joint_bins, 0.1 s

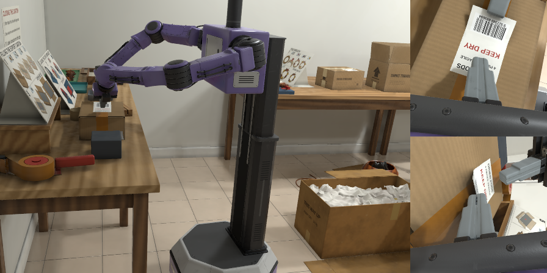R joints 100 47 36 72 37 -73 -14, 561 -232 126, 9 91 -42, 5 41 91, 0. L joints 76 11 92 67 89 57 -56, 571 -123 140, 5 -67 -74, -100 -7 0, 0. Torso joints 795. Base. Camera 719 1638 589, -32 -90 -31, -95 31 6

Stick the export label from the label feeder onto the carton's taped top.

128 128 128 128 128 128 128 0 126 126 128 125 128 127 127 0 128 128 128 128
